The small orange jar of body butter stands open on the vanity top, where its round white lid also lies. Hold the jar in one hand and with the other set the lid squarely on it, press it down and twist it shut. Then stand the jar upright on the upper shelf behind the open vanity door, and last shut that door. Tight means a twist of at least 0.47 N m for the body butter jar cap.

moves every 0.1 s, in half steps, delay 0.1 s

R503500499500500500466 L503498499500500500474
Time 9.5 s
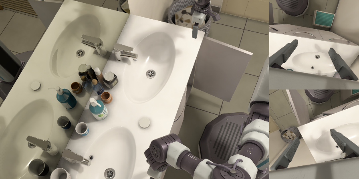C564 R543788470500600500456500410104e598705493 L491796304500600500456500410104e540697275

R498500496500488500500e494492491 L501502506503510502500
R491504489500470500500e488482482 L499506512510524507500
R482506480500448500500e477484477 L495512518514540515500
R473510469500428500500e464492475 L492518526520558521500
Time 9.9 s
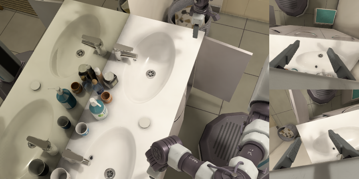C564 R542789469500600500470500405086e597703491 L491797306497600505445502416087e541699273

R468512466500416500500e458496473 L490522532521568526500
R465514466500412500500e457498471 L490520532518570530500
R467514467500410500500e458504473 L489518534516568533500
R467514467499410502500 L491518535514568536500
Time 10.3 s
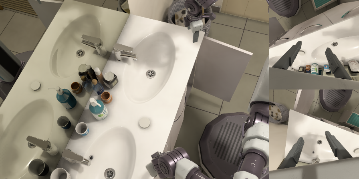C564 R534791461501600500532500405070e589701485 L488802312485596524412497453078e546708263

R467514467499412502500 L492518536512566540500
R469514467499414502500 L492518536508564542500
R468512466502412501500 L492518536504562547500
R467512467502410501500e461496458 L492518536503562548500
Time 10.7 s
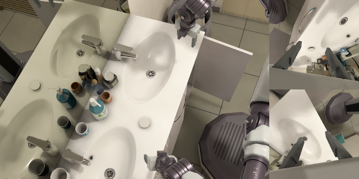C564 R527794454500600500583500444070e581702480 L485806320473587541404471498078e550719255

R467514467500412500500e463496458 L493516534499560550500
R467514467499412502500e465498459 L495516535497558554500
R468514468499412502500e466500457 L494516537494554554500
R468512468500412500500 L494516537491552555500
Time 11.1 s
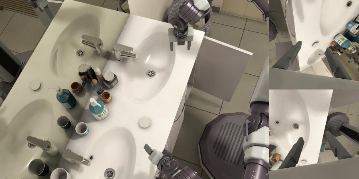C564 R519798447500600500600500508070e573701471 L484811328463575555430439536078e552726251

R468512466500412500500 L494516540489552558500
R468512466499414502500 L496516538485550560500
R467514467499412502500e467520467 L496516538482546561500
R468512468501412503500e465522466 L496516541482544561500
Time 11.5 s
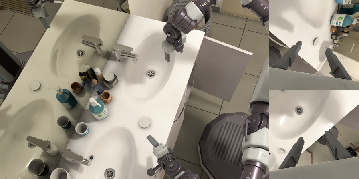C564 R511801439501600500574500567070e566702461 L482814336456563564479424561078e549733250

R467514467501412503500e467520460 L497516544479542563500
R467512467500412500500e469520457 L496516541476538563500
R468512466500412500500e467524456 L498516542475538565500
R468514466500410500500e470524455 L498516542472536566500
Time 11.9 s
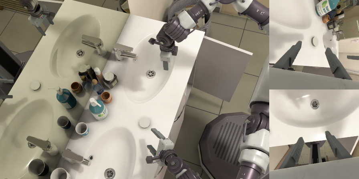C564 R503804432500600500517500598070e560706453 L480818345450552569533437571078e545744251

R468514468499412502500e471526458 L498516542470532564500
R468512468499414502500e472530459 L497514544470532564500
R473510472499424502500e473532465 L497514539473526557500
R481508478500444500500e479530474 L501510527479518541500
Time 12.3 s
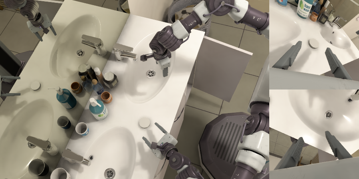C564 R495807425500600500454500589070e554711444 L479822354445542572571478567078e540757253

R489504488502462501500e485522480 L502504518486512527500
R495502494502476501500 L502502511492506519500
R498500496499488502500 L503500507495504511500
R501500498499494502500 L502498504
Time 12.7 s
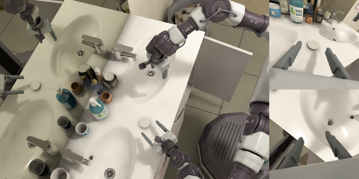C564 R493808422500600500433500574070e551715440 L479824358443538573578499563078e539763255

Re494512498
hold
R503498499
L503498499499500502500
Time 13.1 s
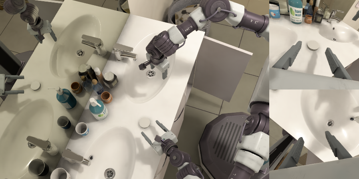C564 R492808422500600500432500573070e551716441 L478824358443538573578499562078e538764255

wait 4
L503498502
R506498502
L506496502
R506498502
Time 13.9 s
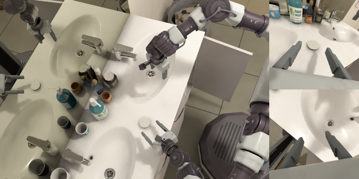C564 R493808422500600500432500573070e551716441 L478824358443538573578500562078e538764255

hold
hold
L495510507
L490522515
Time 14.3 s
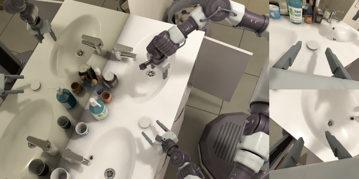C564 R493808422500600500432500573070e551716441 L479823358443538573578500562078e539764255

L486532524
L481536528502500501500
L480528530
L480516530500500500500
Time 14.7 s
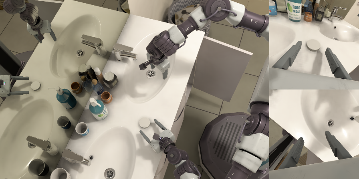C564 R493808422500600500432500573070e551716441 L475830362443537573579500562078e536773258

L485508526
L489504519
L492500512
L495500507
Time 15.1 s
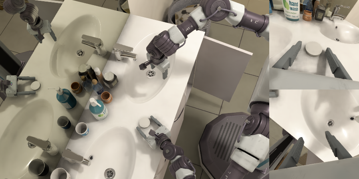C564 R493808422500600500432500573070e551716441 L471833368443537573579500562078e534779262

hold
L503498502
L503498502
hold
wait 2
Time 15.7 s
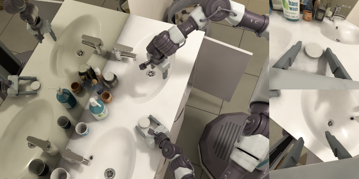C564 R493808422500600500432500573070e551716441 L470833368443537573579500562078e533780263

hold
L502498501500500500461
hold
hold
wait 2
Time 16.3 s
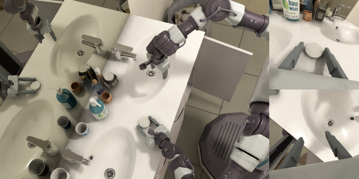C564 R493808422500600500432500573070e551716441 L470833369443537573579500562061e533780263

hold
hold
hold
hold
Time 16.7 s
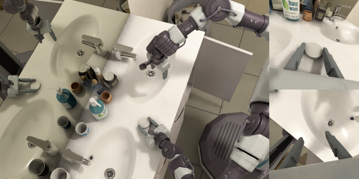C564 R493808422500600500432500573070e551716441 L470833369443537573579500562053e533780263

hold
hold
hold
L504476501
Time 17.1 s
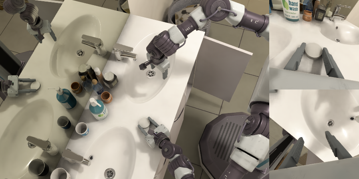C564 R493808422500600500432500573070e551716441 L470833369443537573579500562052e533780263

L505454503
L511440520
L518438541500502500500
L527454570500504500500
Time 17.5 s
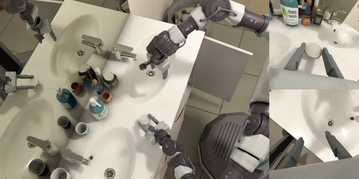C564 R493808422500600500432500573070e551716441 L471824371443537573579500562052e533776262

L534478591500506500500
L537490601500506500500
L540492600500506500500
L543492600500506500500
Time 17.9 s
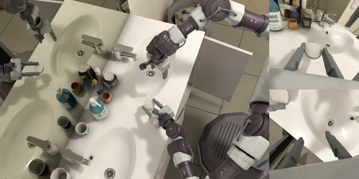C564 R493808422500600500432500573070e551716441 L478819390446537575581500559052e527784271

L543490600500506500500
L540490600500506500500e466546588
L538492597500506500500e470538589
L533494579e479530576
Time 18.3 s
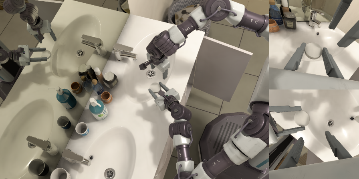C564 R493808422500600500432500573070e551716441 L486818412449537577583500555052e520796288

L525494556500502500500
L517496536500502500500
L511496522502502501500
L506498512
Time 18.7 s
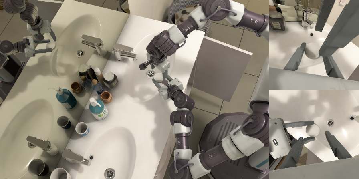C564 R493808422500600500432500573070e551716441 L491817423450537578584500554052e517802301

hold
hold
hold
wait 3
R502514501
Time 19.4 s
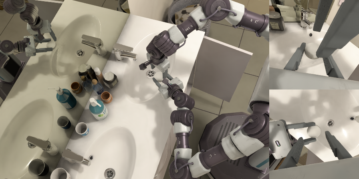C564 R493808422500600500432500573070e551716441 L491817424451537579585499553052e517803302

R503530499
R503542499499500497500 L503498502
R503542499
R503534499
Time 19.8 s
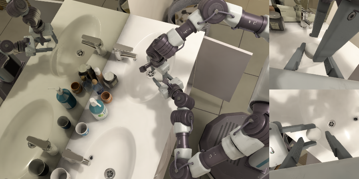C564 R493815422501600500432501573070e549719441 L491817424451537579585499553052e517803303

R503520502
R504508501
hold
hold
